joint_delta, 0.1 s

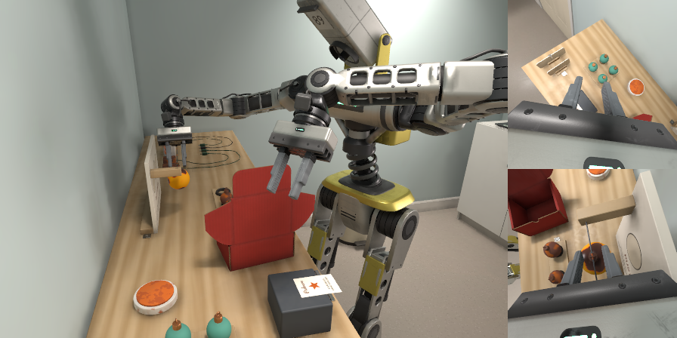R joints 38 69 -28 86 -76 80 -58, 473 -371 200, 26 55 -80, 91 -42 0, 34. L joints 120 44 -109 110 -109 78 83, 531 203 331, 62 17 -77, 26 -97 0, 36. Torso joints 468. Base. Camera 909 612 585, -56 -74 -36, -79 61 -1

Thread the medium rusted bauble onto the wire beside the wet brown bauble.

B500500500
